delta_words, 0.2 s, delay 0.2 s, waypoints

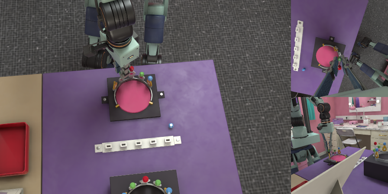R -34 857 435, 1 100 0, -60 0 80, 14. Camera 947, 4 93 38, 100 -4 0

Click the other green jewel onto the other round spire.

R left 1 down 7 away 1 tipaway 0 close 14
